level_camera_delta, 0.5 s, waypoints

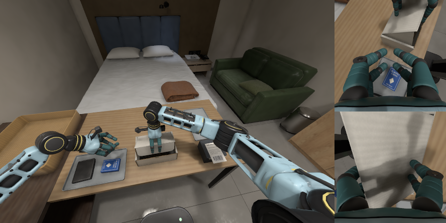R -66 553 318, -3 100 -8, -18 8 98, 84, tips 19 -52 130, 19 49 131, -19 50 131, -19 -52 131. L -264 498 275, 52 76 39, 55 5 -83, 12, tips 19 14 131, 19 -14 131, -19 -14 131, -19 14 131. Base. Camera 1458, 0 70 71, 100 0 0

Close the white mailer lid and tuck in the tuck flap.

R502519494518500504499t500502501i500500500m500500500r500502500 L502502520487516511500i500499500m500500500r500501500 B500500500
